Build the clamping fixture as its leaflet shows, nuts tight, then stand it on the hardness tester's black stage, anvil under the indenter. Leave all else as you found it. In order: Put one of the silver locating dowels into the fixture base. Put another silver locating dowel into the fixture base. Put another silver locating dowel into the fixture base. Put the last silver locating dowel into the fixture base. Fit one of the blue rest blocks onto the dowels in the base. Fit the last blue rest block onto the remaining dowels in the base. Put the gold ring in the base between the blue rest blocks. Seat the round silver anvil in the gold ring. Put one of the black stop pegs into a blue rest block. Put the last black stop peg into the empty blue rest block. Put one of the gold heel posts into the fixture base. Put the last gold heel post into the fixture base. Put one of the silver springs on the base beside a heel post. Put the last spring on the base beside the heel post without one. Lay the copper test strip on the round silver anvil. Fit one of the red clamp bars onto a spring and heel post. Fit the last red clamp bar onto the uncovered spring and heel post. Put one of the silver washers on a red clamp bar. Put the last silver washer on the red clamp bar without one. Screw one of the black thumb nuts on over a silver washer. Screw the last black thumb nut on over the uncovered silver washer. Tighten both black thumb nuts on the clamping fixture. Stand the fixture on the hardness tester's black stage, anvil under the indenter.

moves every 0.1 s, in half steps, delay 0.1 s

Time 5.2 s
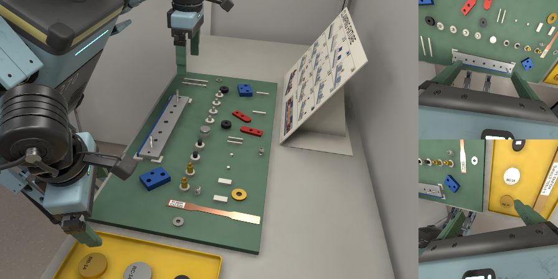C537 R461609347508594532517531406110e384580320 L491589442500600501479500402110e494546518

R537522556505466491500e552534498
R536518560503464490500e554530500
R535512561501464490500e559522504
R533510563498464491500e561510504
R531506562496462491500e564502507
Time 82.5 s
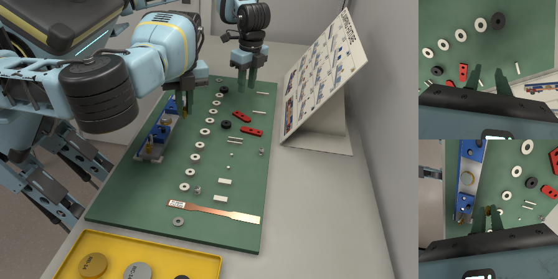C537 R488618439501600499595500531013e465563366 L533627481500600500575501566032e497563549

R484500603e534494586
R484500603e529492591
R484500603e524494596
R487498602e518498594
R487504594e512502586
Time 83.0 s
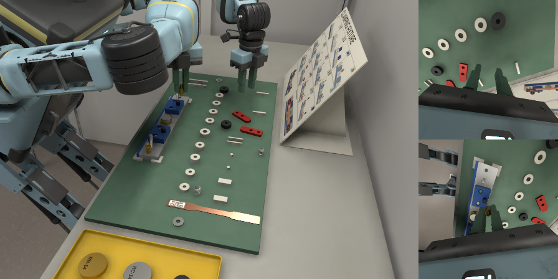C537 R484618467500600498595500531013e473562392 L532627481500600500575501566032e497563549

R489512580e507506574
R491526556e504512553
R495538532e503518526
R499534512502500501500
R499524502
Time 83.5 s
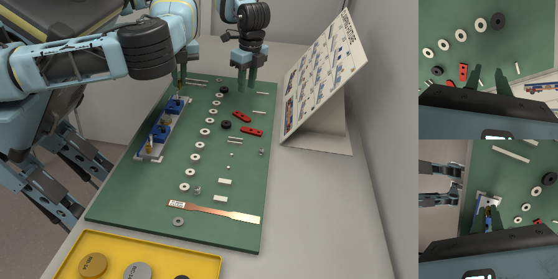C537 R482625481500600499595500531013e474565405 L532627481500600500575501566032e497563549

R501512498
R500506500
hold
hold
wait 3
R499506498
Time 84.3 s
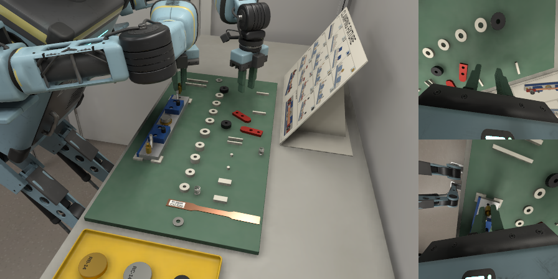C537 R482627481500600499595500531013e474566404 L532627481500600500575501566032e497563549

R499512498
R501514498
R501512498
R500512500
R500512500
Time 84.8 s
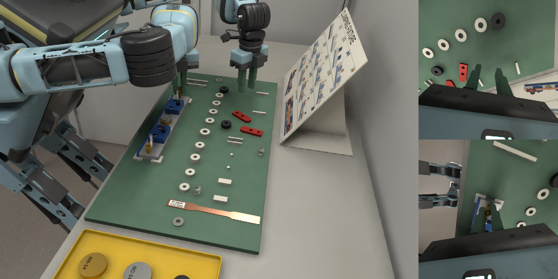C537 R482630480500600499595500531013e475568404 L532627481500600500575501566032e497563549

R500514500
R500512500
R500508500
hold
hold
R500502500500500500510
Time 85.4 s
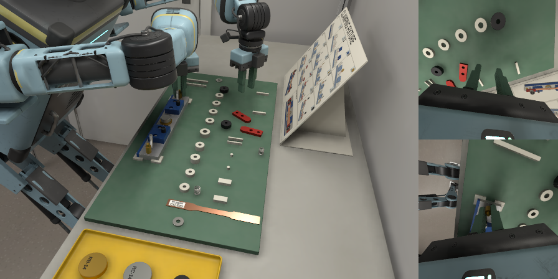C537 R482632480500600499595500531013e475569404 L532627481500600500575501566032e497563549

R500502500500500500508
hold
hold
R500494500
R500484500
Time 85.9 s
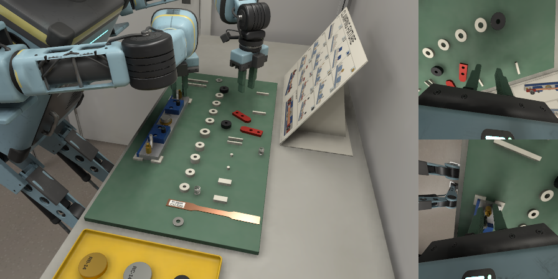C537 R482632480500600499595500531021e475569404 L532627481500600500575501566032e497563549

R500472500
R500458500
R503456497e496474499
R506468493e496476493
R518484480
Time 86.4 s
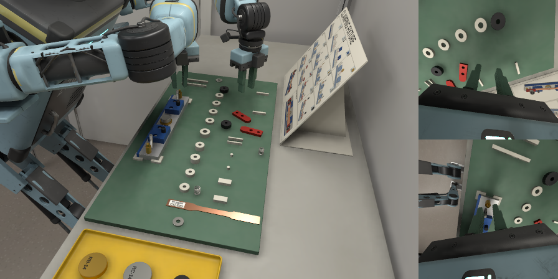C537 R482623479500600499595500531021e474564403 L532627481500600499575501566032e497563549

R535492464
R552492446
R565496431
R571498422
R574500419e493502448
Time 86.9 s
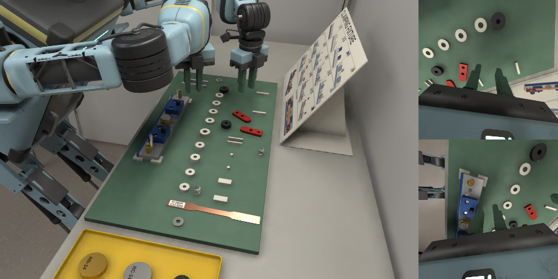C537 R497621464500600500595500531021e473565391 L532627481500600499575501566032e497563549

R574500419498500499503e492500454
R574500419e493506459
R574502419e493508465
R576500419e493504471
R576500419
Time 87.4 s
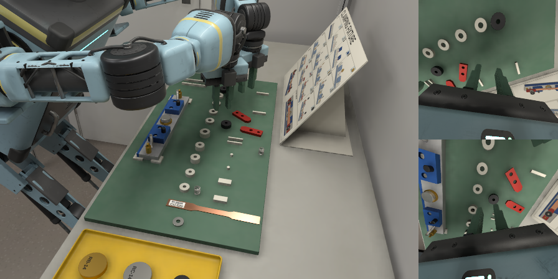C537 R517621442500600499595500531024e471567380 L532627481500600500575501566032e497563549

R574500419
R571500422
R568504425499500498500
R556516439
R537532463
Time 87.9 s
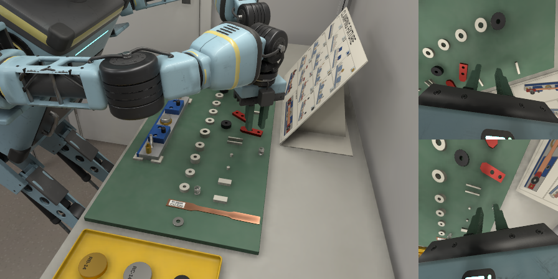C537 R536622421500600499595500532024e472570379 L532627481500600500575501566032e497563549

R520536481e503512505
R506530493
R502518501
R499510502
R499504502
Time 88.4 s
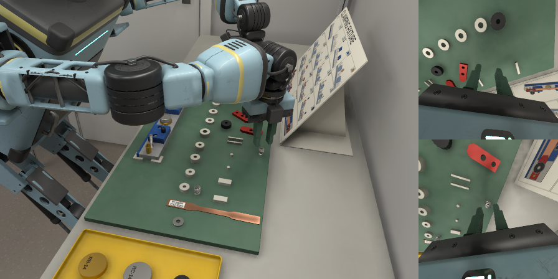C537 R538629419501600499595500531024e472573380 L532627481500600500575501566032e497563549

R500502500
hold
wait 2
R500506500
R500512500502500501500
R500524500
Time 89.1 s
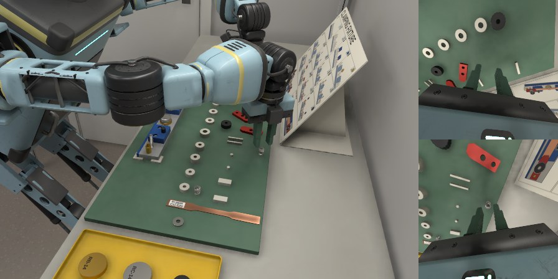C537 R538630419501600499595500532024e472574379 L532627481500600500575501566032e497563549

R500530500
R499526502
R499516502
R500508500
hold
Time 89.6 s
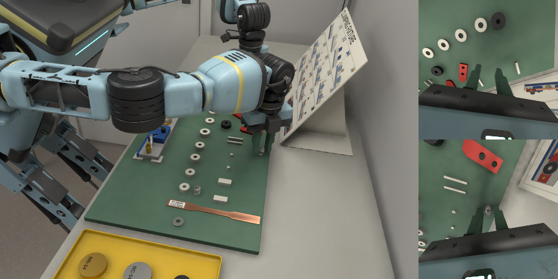C537 R538636419500600500595500531024e472577379 L532627481500600500575501566032e497563549

hold
R500500500499498502476
hold
R499500502500500500500
R500500500
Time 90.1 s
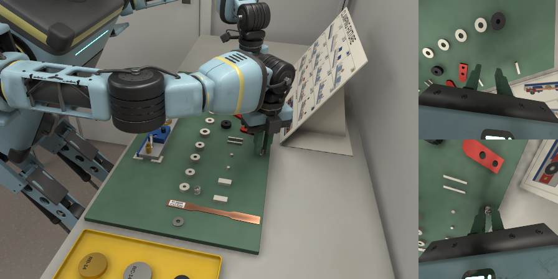C537 R538636419500600499595501532013e472577380 L532627481500600500575501566032e497563549

hold
R500492500
R500482500
R500468500
R499460502
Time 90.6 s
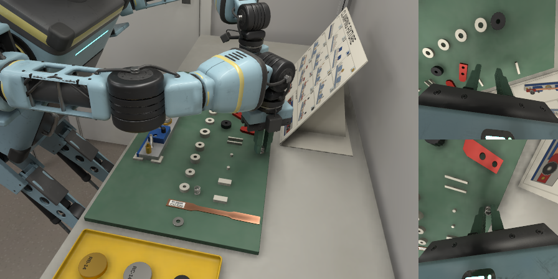C537 R538633419500600500595500532013e472575380 L532627481500600500575501566032e497563549

R491454510500502500500
R480452521500506500500e495470495
R458460538500512500500e493470488
R441470556500516500500e493476488
R430482566501518502500e496480493
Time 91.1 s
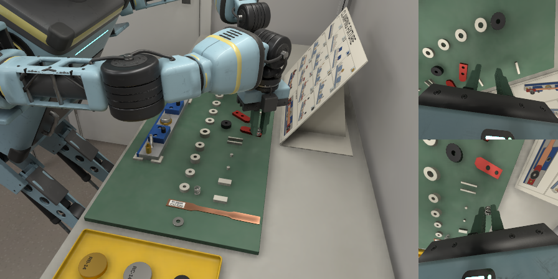C537 R532622425501600499597500526013e471568378 L532627481500600500575501566032e497563549

R427488571501518502500
R426496573500520500500
R426496573500520500500 L501498498
R424500573501518502500 L498504491
R424500573501518502500e505484528 L496508478
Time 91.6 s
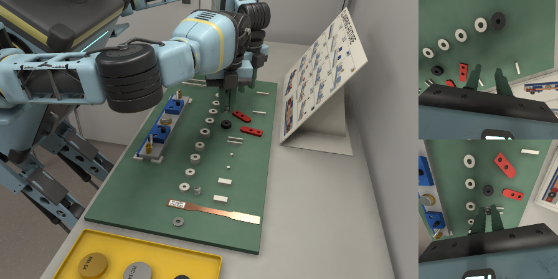C537 R512620445501600499600500508013e471565380 L532627480500600499575501566032e497563548

R424500573500520500500 L491514456
R424500573500520500500 L490518439e512500447
R427500571500520500500 L488520430
R430500568500518500500 L487520434
R438500560502516501500 L490516452
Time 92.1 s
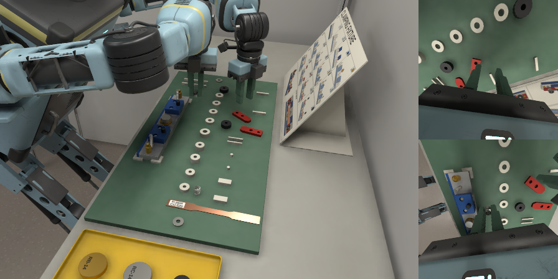C537 R491620464501600498599499489013e473561392 L530631466499600500575501566032e500564535

R449498550502514501500 L495508472
R466500534499510502500 L497504487
R480500519 L499502496
R492500508500502500500 L501500498
R497500503
